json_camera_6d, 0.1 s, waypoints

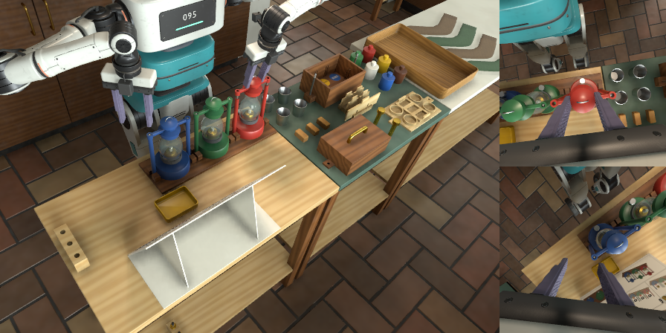R -320 -132 1134, -10 65 76, 99 14 1, 66. L 14 -287 1348, -24 48 84, 78 -43 46, 51. Base. Camera 1059, 10 -64 -76
{"right": {"position": [-0.320, -0.132, 1.134], "rotation": [0.097, -0.751, 0.653, 0.990, 0.139, 0.012], "gripper": 0.066}, "left": {"position": [0.014, -0.287, 1.348], "rotation": [-0.582, -0.766, 0.274, 0.778, -0.426, 0.462], "gripper": 0.051}, "base": [0.000, 0.000, 0.000]}

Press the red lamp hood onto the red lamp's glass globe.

{"right": {"position": [-0.320, -0.132, 1.134], "rotation": [0.097, -0.751, 0.653, 0.990, 0.139, 0.012], "gripper": 0.066}, "left": {"position": [0.014, -0.283, 1.352], "rotation": [-0.582, -0.765, 0.275, 0.778, -0.425, 0.463], "gripper": 0.044}, "base": [0.000, 0.000, 0.000]}
